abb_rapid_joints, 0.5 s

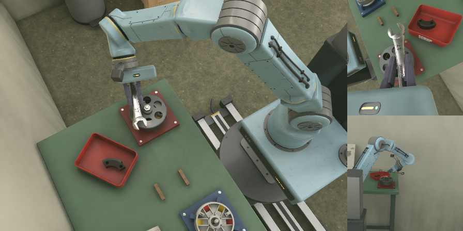R joints 38 36 -12 88 14 111 8, 498 -259 936, 27 74 -62, 94 -33 1, 18. Torso joints 381. Camera 590 115 1692, -20 -34 -92, -86 51 1
MoveAbsJ [38.2,35.7,-12.1,88.2,13.5,111.0,8.0], vmax, fine, tool0;
g_MoveTo 17.7;
Set_torso [380.5];

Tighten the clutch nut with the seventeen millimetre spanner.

MoveAbsJ [49.5,48.8,2.8,63.4,-20.9,137.8,-12.2], vmax, fine, tool0;
g_MoveTo 0.0;
